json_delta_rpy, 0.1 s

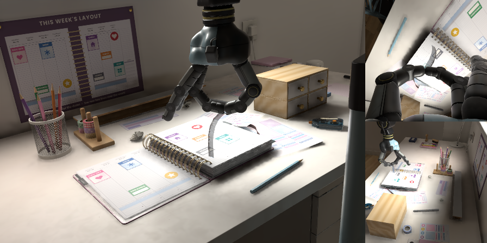R 310 -169 113, 1 0 -100, 91 41 0, 0, tips 0 -14 158, 30 110 168, 0 6 159, -30 111 168. Base. Camera -101 385 361, 65 -68 -36, -74 -66 -9

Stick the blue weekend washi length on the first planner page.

{"arm": {"position": {"x": -1.9, "y": -4.2, "z": -7.1}}}
